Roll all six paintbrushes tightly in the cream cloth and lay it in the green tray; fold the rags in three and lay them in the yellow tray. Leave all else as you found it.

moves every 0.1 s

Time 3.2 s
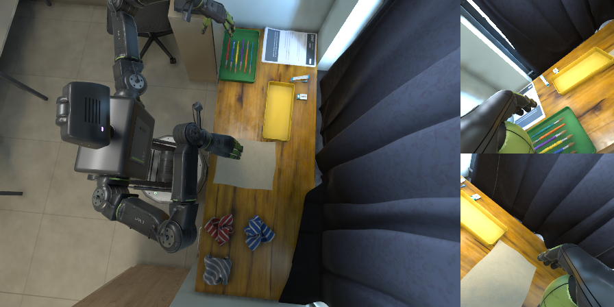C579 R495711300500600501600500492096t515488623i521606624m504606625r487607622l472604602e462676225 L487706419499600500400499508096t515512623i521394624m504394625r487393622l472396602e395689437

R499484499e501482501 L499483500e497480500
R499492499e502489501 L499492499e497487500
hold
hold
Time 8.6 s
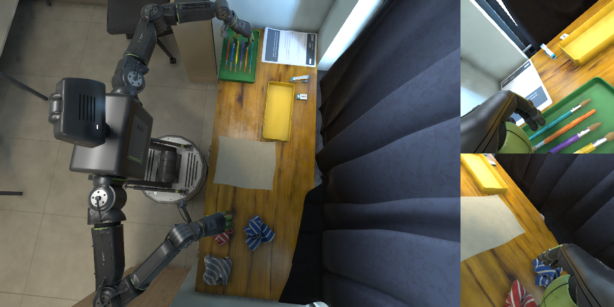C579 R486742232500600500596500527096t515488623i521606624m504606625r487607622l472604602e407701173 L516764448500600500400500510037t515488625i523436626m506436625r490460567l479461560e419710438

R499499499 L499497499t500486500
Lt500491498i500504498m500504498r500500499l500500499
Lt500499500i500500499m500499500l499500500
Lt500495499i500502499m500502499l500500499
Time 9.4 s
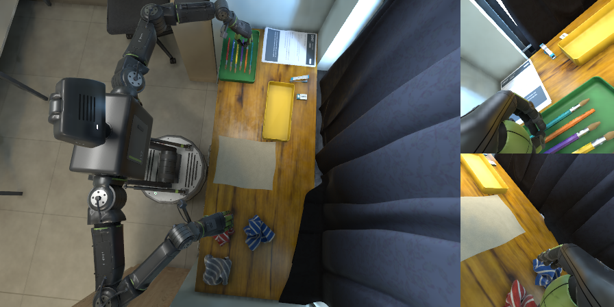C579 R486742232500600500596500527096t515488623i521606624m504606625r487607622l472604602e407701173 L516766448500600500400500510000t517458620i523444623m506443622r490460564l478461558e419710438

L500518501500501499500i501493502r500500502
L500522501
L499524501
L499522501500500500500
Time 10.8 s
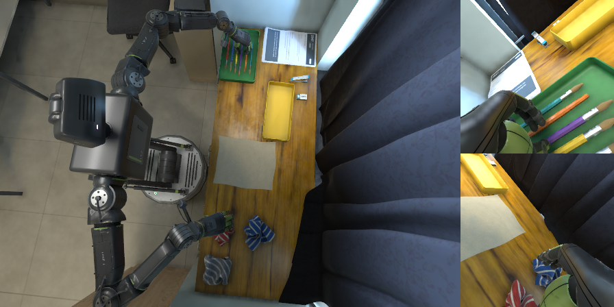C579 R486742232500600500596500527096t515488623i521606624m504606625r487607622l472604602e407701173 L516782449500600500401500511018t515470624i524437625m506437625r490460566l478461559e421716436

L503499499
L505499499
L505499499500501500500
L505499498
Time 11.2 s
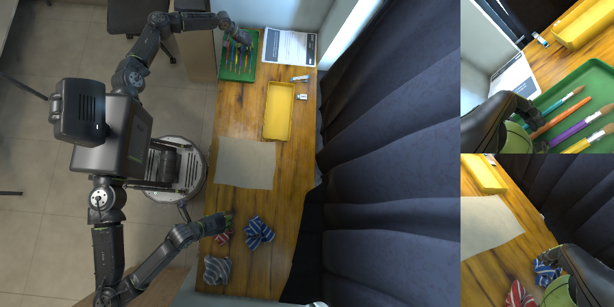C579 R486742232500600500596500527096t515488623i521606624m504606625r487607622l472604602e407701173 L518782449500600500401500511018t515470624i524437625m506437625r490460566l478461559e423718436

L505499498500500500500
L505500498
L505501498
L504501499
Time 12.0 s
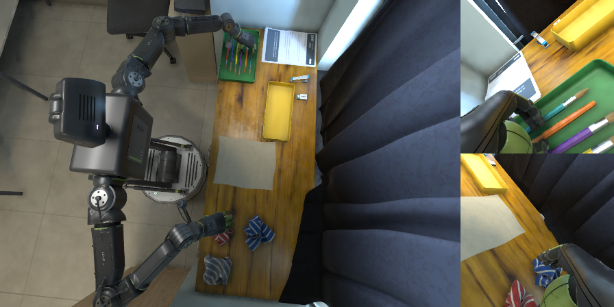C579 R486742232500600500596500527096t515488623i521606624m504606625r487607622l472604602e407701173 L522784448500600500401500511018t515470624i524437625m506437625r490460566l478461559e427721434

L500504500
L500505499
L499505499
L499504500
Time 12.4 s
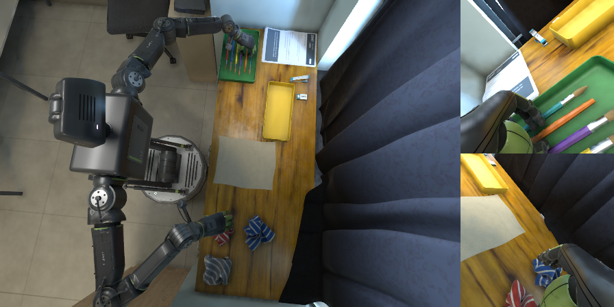C579 R486742232500600500596500527096t515488623i521606624m504606625r487607622l472604602e407701173 L522787448500600500401500511018t515470624i524437625m506437625r490460566l478461559e427722433

L499504500
L500504499
L500504499
L499499499
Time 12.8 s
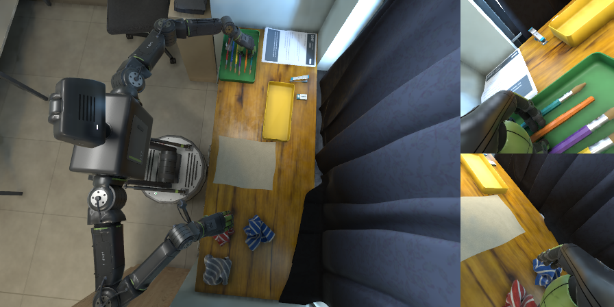C579 R486742232500600500596500527096t515488623i521606624m504606625r487607622l472604602e407701173 L522789448501600500401501511018t515470624i524437625m506437625r490460566l478461559e428723433

hold
L499499500
hold
hold
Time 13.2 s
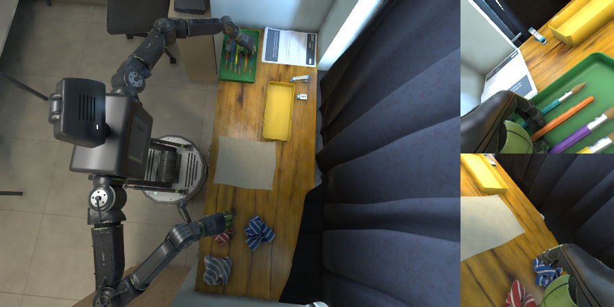C579 R486742232500600500596500527096t515488623i521606624m504606625r487607622l472604602e407701173 L522789448500600500401500511018t515470624i524437625m506437625r490460566l478461559e428723433

hold
Lt500499500i500501500m500502500
Lt500496500i500504500m500505500
hold
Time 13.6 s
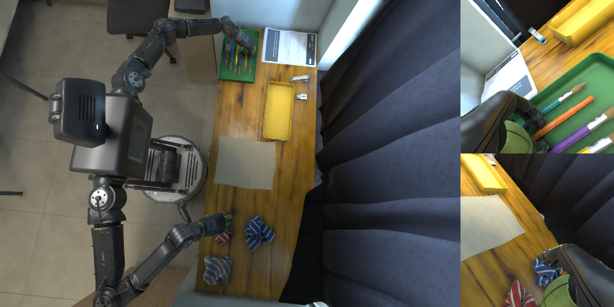C579 R486742232500600500596500527096t515488623i521606624m504606625r487607622l472604602e407701173 L522789448500600500401500511015t515469624i524438625m506439625r490460566l478461559e428723433

L500498499t500496500i500504500m500505500
Lt500497500i500504500m500505500
Lt500497500i500504500m500505500
Lt500501500i500504500m500500499
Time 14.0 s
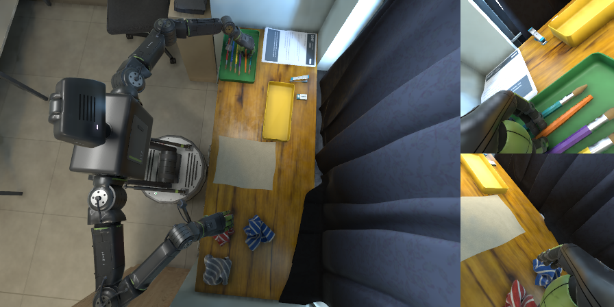C579 R486742232500600500596500527096t515488623i521606624m504606625r487607622l472604602e407701173 L522788448500600500401500511008t515466624i524442625m506444626r490460566l478461559e428723433

L499499500t500496499i499500500m500501499
Lt500491497i499501499m500503498r500499498l501500498
Lt501487496i499503498m500506498r500500497
Lt501489497i499505498r500500497l501499497
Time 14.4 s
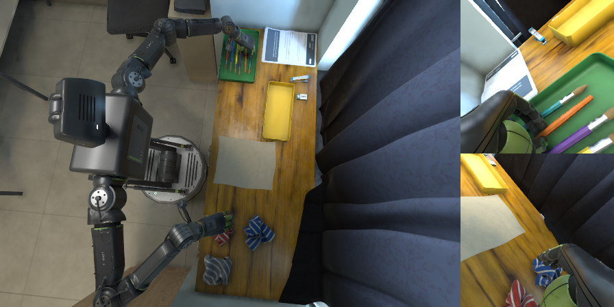C579 R486742232500600500596500527096t515488623i521606624m504606625r487607622l472604602e407701173 L522788448500600500401500511006t515465624i523442625m506444625r490460564l479461558e428723433

Lt501491497r500500497
Lt500495499i500502500m499504499r500500497l500500498
Lr500500497l500500498
Lr500499498
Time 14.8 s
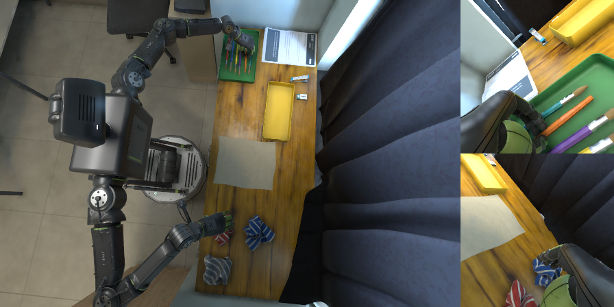C579 R486742232500600500596500527096t515488623i521606624m504606625r487607622l472604602e407701173 L522788448500600500401500511004t515464624i523444625m506445625r490460561l479460555e428723433

hold
hold
L499499499
L499497499
L499494500t500494498i500503499m500504498l500499500
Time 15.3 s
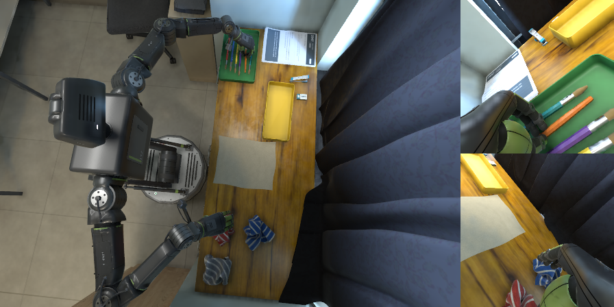C579 R486742232500600500596500527096t515488623i521606624m504606625r487607622l472604602e407701173 L522787448500600500401500511002t515462624i523444625m506446625r490459560l479460554e428723433

L499491500
L500490500500500500500t500497499
L500490499t500497500l500500499
L499490499t500501502i500502501m501501502r500501506l500502505
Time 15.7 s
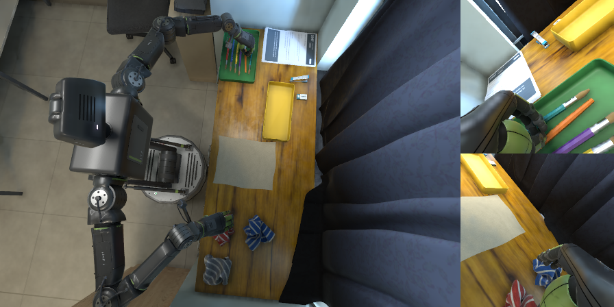C579 R486742232500600500596500527096t515488623i521606624m504606625r487607622l472604602e407701173 L522784448500600500401500511000t515458623i524446624m506449624r490459560l478459554e427721433

L499491500
Lt500499501i500503501
Li500501499m500502499
Lt500493498i499504499m499504498r500500499l501499499
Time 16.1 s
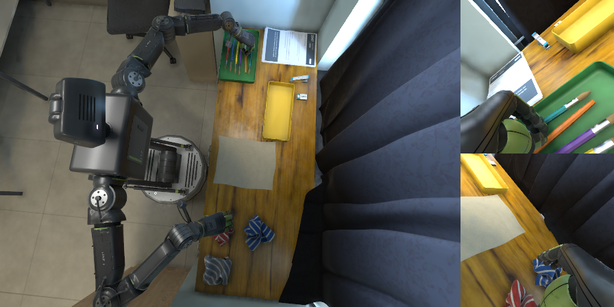C579 R486742232500600500596500527096t515488623i521606624m504606625r487607622l472604602e407701173 L522782448500600500401500511000t515459625i524448626m507449626r490460566l478461559e427721434

L499497499t500490496i499505498m499505497r500500497l501499497
L499494499500499500500t500496499i499502500m500502499
L498490499500497500500r500500497l500500498
L498487498500496500500i499502499r500499498l500500498
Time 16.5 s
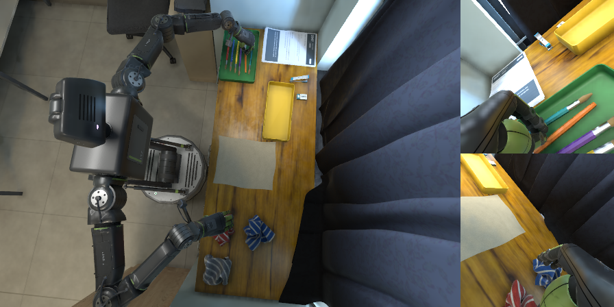C579 R486742232500600500596500527096t515488623i521606624m504606625r487607622l472604602e407701173 L521780448500600500400500508000t515458624i523449626m507450625r491460562l479460556e426719434

L498488498500497500500i500502499
L499490499500498500500
L499494499i500502499
Lm499502499
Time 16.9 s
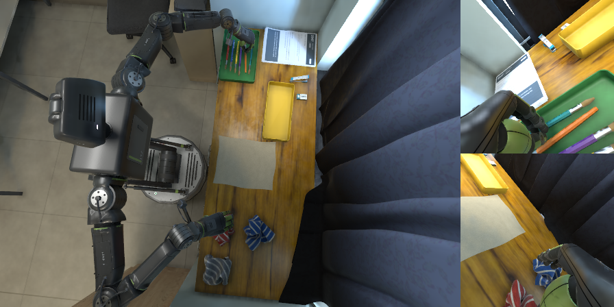C579 R486742232500600500596500527096t515488623i521606624m504606625r487607622l472604602e407701173 L521777448500600500400500506000t515458624i524449625m507450625r491459561l479460555e425717435

hold
Lt500496498
hold
Lt500499500i500498501
Lt499513503i500483504m499509489
Lt500527504i498464503m499513471r499500502l500500501
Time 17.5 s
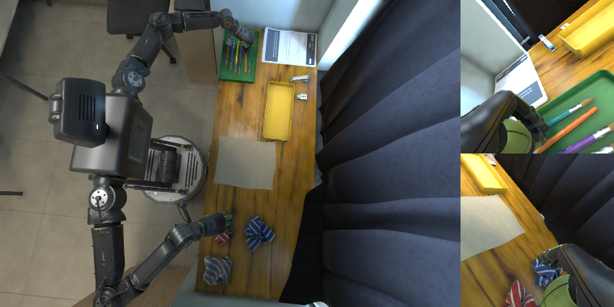C579 R486742232500600500596500527096t515488623i521606624m504606625r487607622l472604602e407701173 L521777448500600500400500506000t515461625i524444627m506452623r491459561l479460555e425717435

Lt498543500i495458499m499508458l500500502
L500498500t501535498i493468497m501499465r499500503l500501503
Lt500529495i495478495r500500502
Li496489497r500500502l500500502
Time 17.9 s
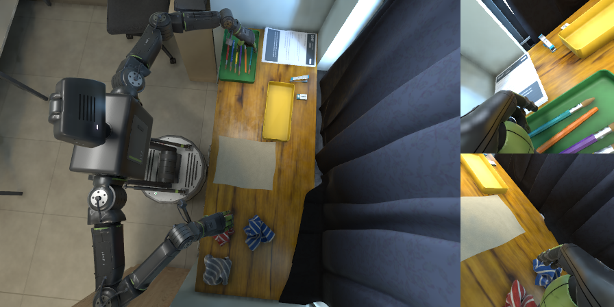C579 R486742232500600500596500527096t515488623i521606624m504606625r487607622l472604602e407701173 L521777448500600500400500506060t515504625i518400626m506459578r490459564l478461558e425717435

L499499499t500508498i497495498m501498497
Lt500498500i498502500m500498497r500501502l501500501
Lt500489501i499512501r500501501
Lt500487501i500517497
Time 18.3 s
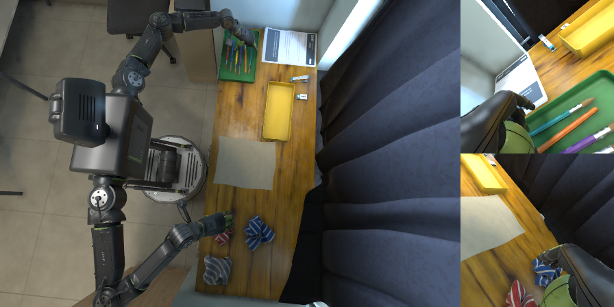C579 R486742232500600500596500527096t515488623i521606624m504606625r487607622l472604602e407701173 L521777448500600500400500506065t515508624i515400625m506457574r490460566l479461559e425717435

Lt501488501i500514494
Li501515483
Lt500498499i501511486
Lt499500497i501510490
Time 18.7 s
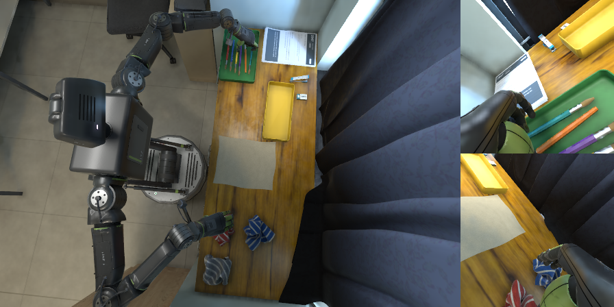C579 R486742232500600500596500527096t515488623i521606624m504606625r487607622l472604602e407701173 L521777448500600500400500506041t516496625i516422610m506457574r490460566l479461559e425717435

Lt500496493i501510498
Lt500490486i501510500
Lt501489484i501505500
Lt500490488i500503500
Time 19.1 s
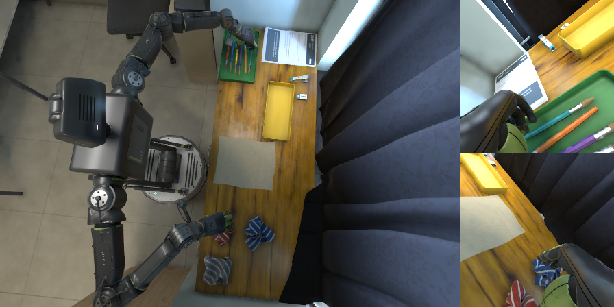C579 R486742232500600500596500527096t515488623i521606624m504606625r487607622l472604602e407701173 L521777448500600500400500506026t516486612i517433608m506457574r490460566l479461559e425717435

Lt501491494i500502500
Lt501490498
Lt500497499
Lt500499499i501504498m500500498r500500498l500500499
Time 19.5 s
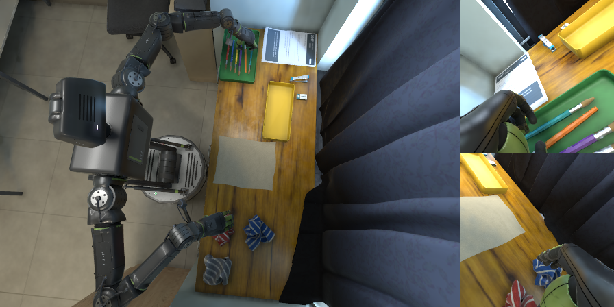C579 R486742232500600500596500527096t515488623i521606624m504606625r487607622l472604602e407701173 L521777448500600500400500506015t517476606i517434608m506457574r490460566l479461559e425717435

Lt501498500i500501500m501500500r501500500l500500501
Lt501496500m500500501r500500501l500500501
Lt501496501i500498501r500500501l500500501
Lt500499499i500501499m500499500
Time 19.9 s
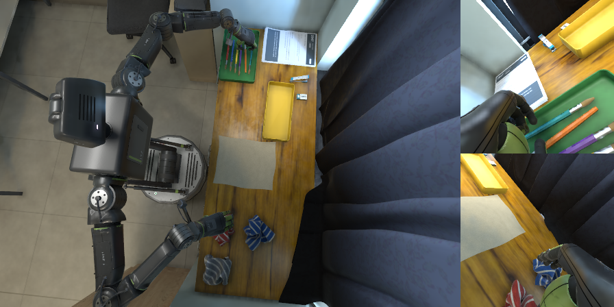C579 R486742232500600500596500527096t515488623i521606624m504606625r487607622l472604602e407701173 L521777448500600500400500506012t517473606i518435608m506457574r490460566l479461560e425717435

Lt500499500i500499500
Lt500499500
Li500499500m500500501
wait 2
Li500500501
Lt501503504i499494508m499500506
Lt501515515i500481517m499494525
Lt500527517i502468515m499469544
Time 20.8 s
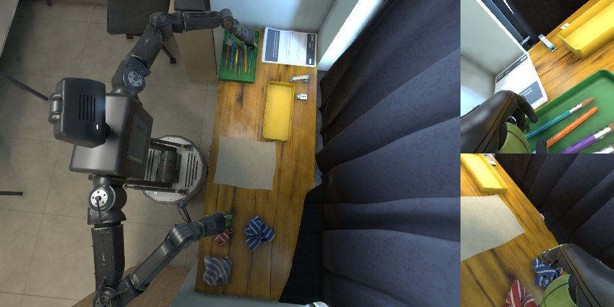C579 R486742232500600500596500527096t515488623i521606624m504606625r487607622l472604602e407701173 L521777448500600500400500506020t518476613i517425618m504457584r490460566l479461560e425717435

Lt499533511i504471507m502446542
Lt498523503i503485500m504450525
Lt498514499m500465506
Lt498506499i502498500
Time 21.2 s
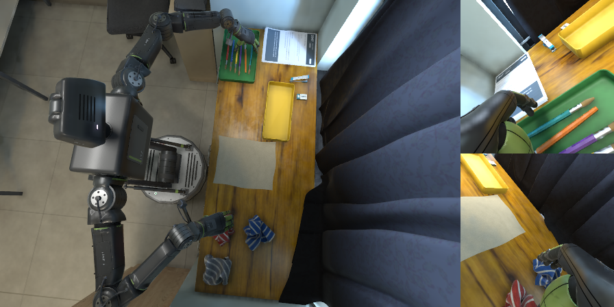C579 R486742232500600500596500527096t515488623i521606624m504606625r487607622l472604602e407701173 L521777448500600500400500506095t516509624i522395624m508403626r490460566l479461560e425717435

Lm499491500
Lt499497501i501503501m499502500
Lt500484501i501512501m499511500
Lt500489501i501512501
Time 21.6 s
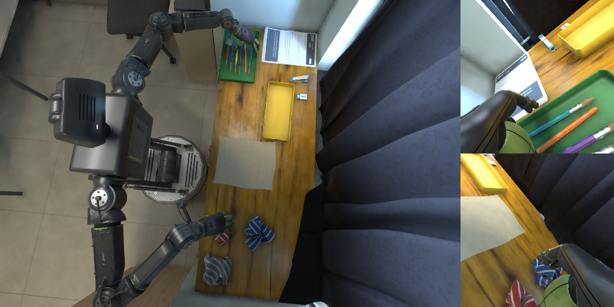C579 R486742232500600500596500527096t515488623i521606624m504606625r487607622l472604602e407701173 L521777448500600500400500506091t515506625i524400626m506400626r490460566l479461560e425717435

Lt500489500m500511500
Lt500491499i500509499m500511499
Lt500489500i500509500m500512500
Lt500488500i500510500m500512500
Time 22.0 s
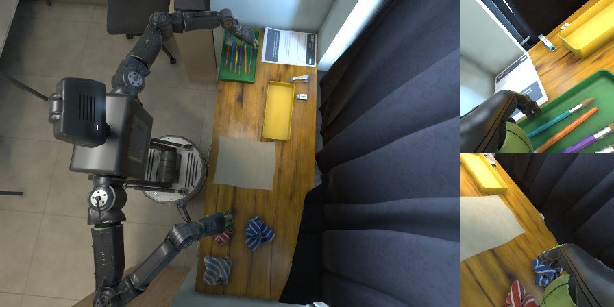C579 R486742232500600500596500527096t515488623i521606624m504606625r487607622l472604602e407701173 L521777448500600500400500506062t515492624i524414626m506415625r490460566l479461560e425717435

Lt500488500i500511500m500512500
Lt500490500i500511500m500512500
Lt500491500i500513500m500512500
Lt500491500i500513500m500512500
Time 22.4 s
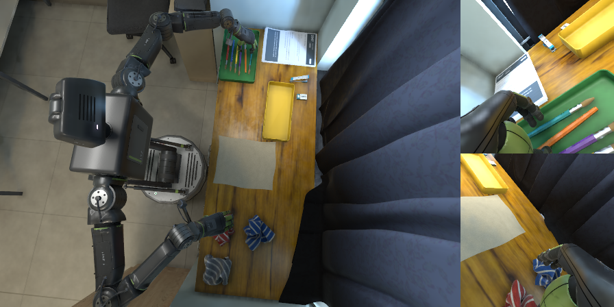C579 R486742232500600500596500527096t515488623i521606624m504606625r487607622l472604602e407701173 L521777448500600500400500506035t515479625i524428626m506430626r490460566l479461560e425717435

Lt500490500i500507500m500505500
Lt500494500i500507500m500505500
Lt500497499i499505499m500503499r500500499l500500499
Lt500499500i500503500m500502500r500499500
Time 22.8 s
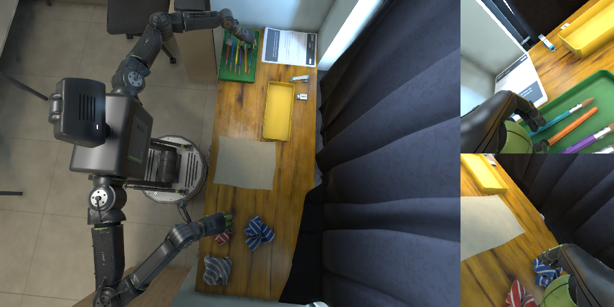C579 R486742232500600500596500527096t515488623i521606624m504606625r487607622l472604602e407701173 L521777448500600500400500506017t515470624i524438626m506438625r490460566l478461560e425717435

Lt500498499i500502499m500501499r500499500
Lt500501500i500499500m501500500r500500501l501500500
Lt500498500i500501500m500501500r500501500
Lt500494499i499503499m500503499r500500498l500499499
Lt501489497i499505498m500505498r500500497l500500497
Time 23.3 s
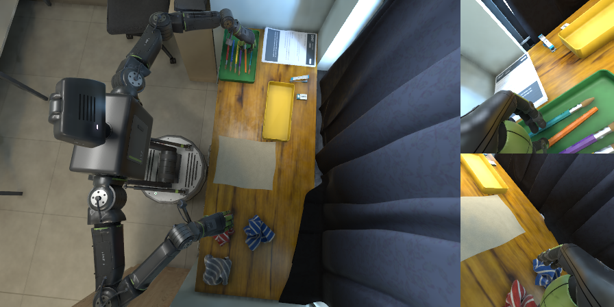C579 R486742232500600500596500527096t515488623i521606624m504606625r487607622l472604602e407701173 L521777448500600500400500506013t515468624i524440625m506440625r490460566l479461559e425717435

Lt500500501i500499500m500499500r500500501l500500501
Lr500500502
Ll500500502
Lt500502500
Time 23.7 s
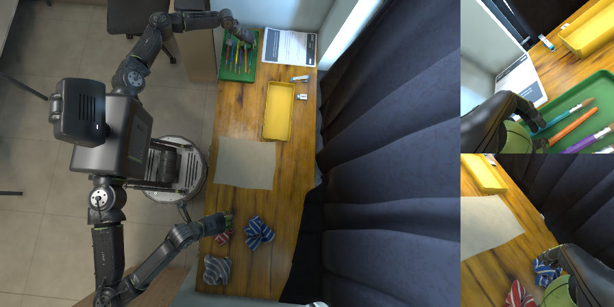C579 R486742232500600500596500527096t515488623i521606624m504606625r487607622l472604602e407701173 L521777448500600500400500506013t515467625i523439625m506439625r490460566l479461560e425717435

L499501499501499499500m500499501
L499504499
L499509500500499498500
L499514500500499498500
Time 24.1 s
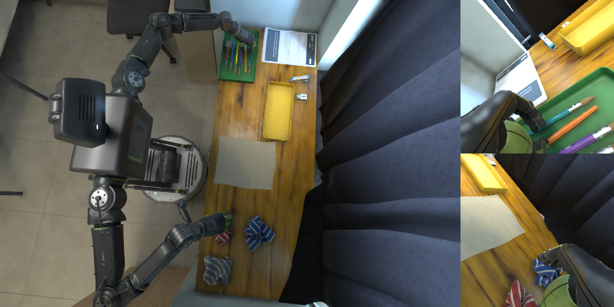C579 R486742232500600500596500527096t515488623i521606624m504606625r487607622l472604602e407701173 L521780448502600500400502504014t515468624i523439625m506438626r490460566l478461560e424718435

L499516499500499498500
L500515499500499498500
L500513499
L499510499
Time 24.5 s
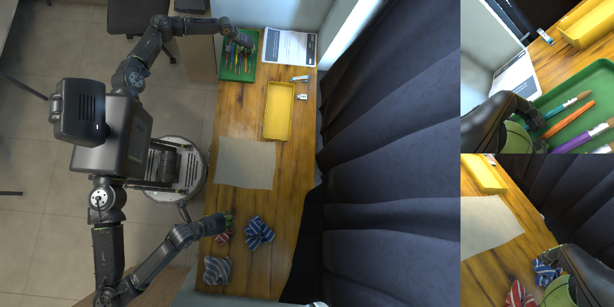C579 R486742232500600500596500527096t515488623i521606624m504606625r487607622l472604602e407701173 L521787448504600500400504503014t515468624i523439625m506438626r490460566l478461560e424720435

L499505500
hold
hold
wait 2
L500500499
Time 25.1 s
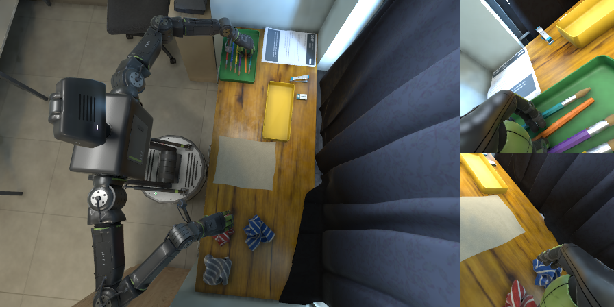C579 R486742232500600500596500527096t515488623i521606624m504606625r487607622l472604602e407701173 L521788448504600500400504503014t515468624i523439625m506438626r490460566l478461560e424721434

hold
L499501499
hold
L499501500
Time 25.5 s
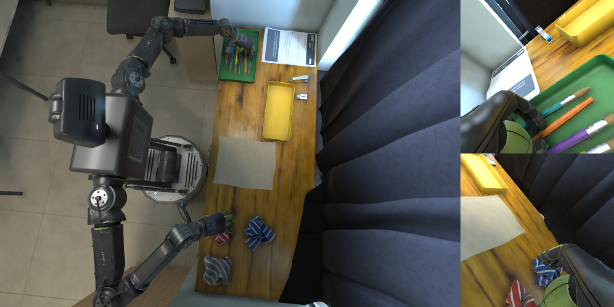C579 R486742232500600500596500527096t515488623i521606624m504606625r487607622l472604602e407701173 L521789448504600500400504503014t515468624i523439625m506438626r490460566l478461560e425722434

hold
L500501499
Lt499500500
hold
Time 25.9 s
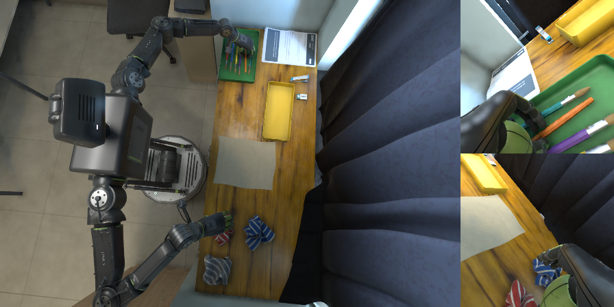C579 R486742232500600500596500527096t515488623i521606624m504606625r487607622l472604602e407701173 L521789448504600500400504503014t515468624i523439625m506438626r490460566l478461560e425722434

hold
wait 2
Lt500496500i500504500m500506499
Lm500506500
Lt500495500i500505500m500505500
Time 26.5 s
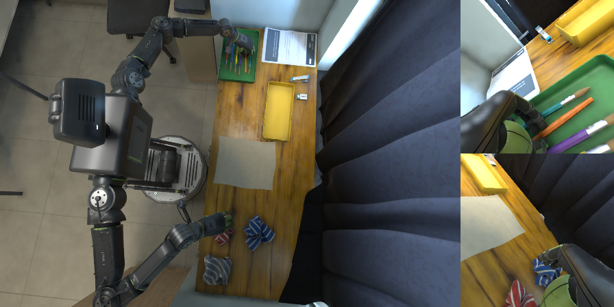C579 R486742232500600500596500527096t515488623i521606624m504606625r487607622l472604602e407701173 L521789448504600500400504503010t515467624i524442625m506442625r490460566l478461560e425722434

Lt500499500i500505500
L499502500t500496499i500501500m500502499r500500499
Lt501493498i499501499m500502498r500500497l501500498
hold
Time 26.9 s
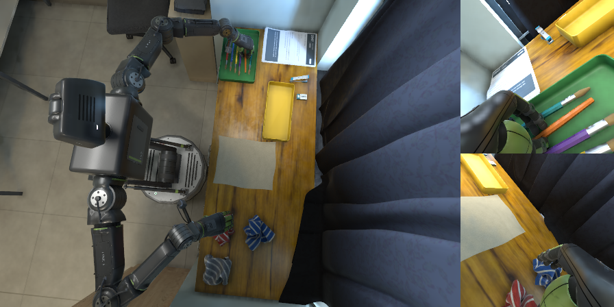C579 R486742232500600500596500527096t515488623i521606624m504606625r487607622l472604602e407701173 L521789448504600500400504503008t515467625i524443626m506444626r490460566l478461560e425722434

Lt500492498i499504499m500504499r500500497l501500497
L500501500r500500497
Lr500500497l500500498
hold
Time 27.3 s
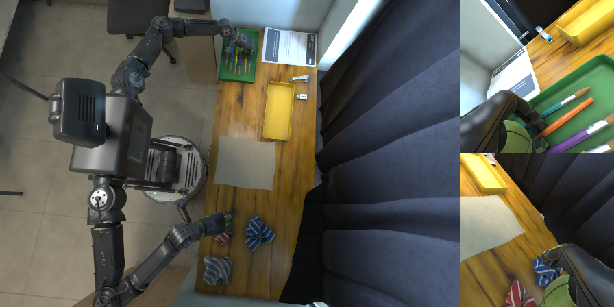C579 R486742232500600500596500527096t515488623i521606624m504606625r487607622l472604602e407701173 L521789448504600500400504503007t515466625i523443626m507444626r490460561l479461556e425722434

Lr500499498l500499498
L499502499
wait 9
L499500500
L499497500
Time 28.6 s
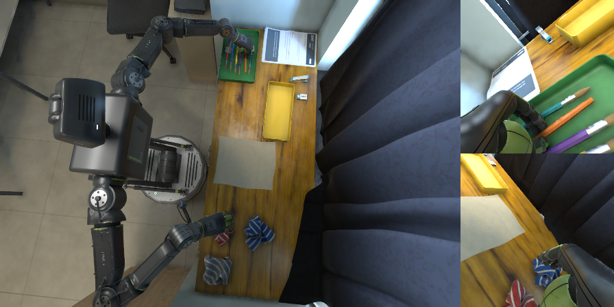C579 R486742232500600500596500527096t515488623i521606624m504606625r487607622l472604602e407701173 L521789448504600500400504503007t515466625i523443626m507444626r490459560l479460554e425722434

L500494500
L500490499
L499488499
L499488500
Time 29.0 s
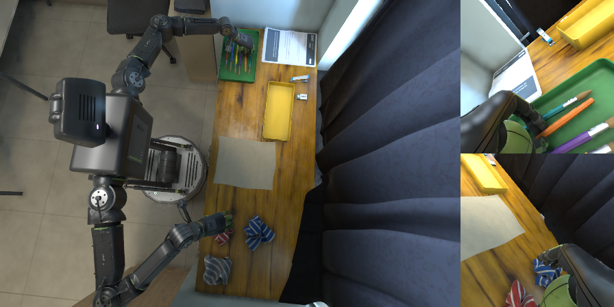C579 R486742232500600500596500527096t515488623i521606624m504606625r487607622l472604602e407701173 L521786448504600500400504503007t515466625i523443626m507444626r490459560l479460554e424720435

L499488500
L500488499
L500489499
L499490500
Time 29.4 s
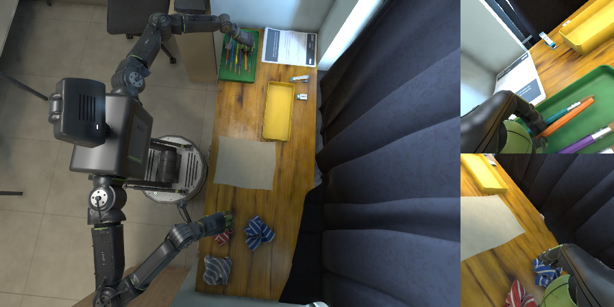C579 R486742232500600500596500527096t515488623i521606624m504606625r487607622l472604602e407701173 L521781448504600500400504503007t515466625i523443626m507444626r490459560l479460554e423718435

L499491500
L499492499
hold
hold
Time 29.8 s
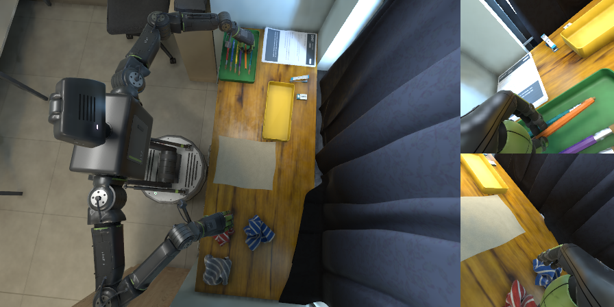C579 R486742232500600500596500527096t515488623i521606624m504606625r487607622l472604602e407701173 L521779448504600500400504503007t515466625i523443626m507444626r490459560l479460554e423717436

hold
L499497493
L499495486
L498493478
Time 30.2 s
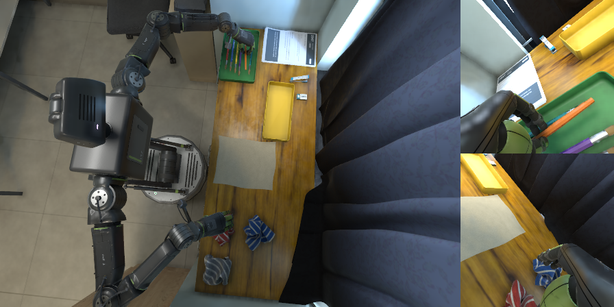C579 R486742232500600500596500527096t515488623i521606624m504606625r487607622l472604602e407701173 L521778446504600500400504503007t515466625i523443626m507444626r490459560l479460554e422716436

L498491471
L498489463t501493498m499504498r499499499l500499499
L497488457
L497489454
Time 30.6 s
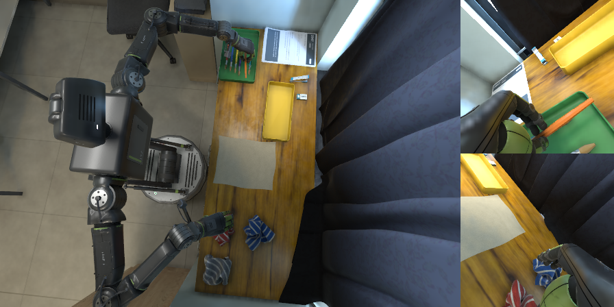C579 R486742232500600500596500527096t515488623i521606624m504606625r487607622l472604602e407701173 L520774430504600500400504504007t515466625i523443626m506444626r490458559l478459553e420714437

L498492453
L498496451
L498499452499501500500
L499501452
